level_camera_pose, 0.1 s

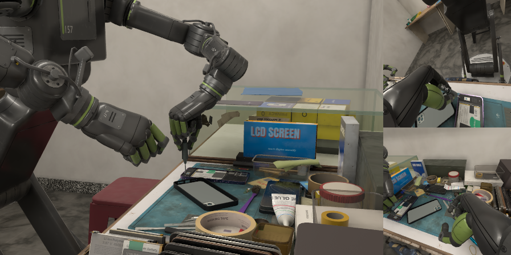R -93 213 773, 20 76 61, 95 0 -30, 16, tips 17 25 107, 17 69 108, 6 44 74, -10 40 66, -21 39 59. L -20 259 1007, -3 100 6, 95 1 31, 2, tips 17 -34 124, 16 -56 126, 6 -45 62, -10 -44 56, -20 -38 54. Base. Camera 349, 0 21 98, 100 1 0
R477553443520576561595500470016t500500500i500500500m500500500r500500500l500500500 L495565502497600506595501531002t500500500i500500500m500500500r500500500l500500500 B500500500

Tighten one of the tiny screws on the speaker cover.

Rt500499500i500501500m500500499 L495565502497600506595501530000t501482494i504519492l501500500
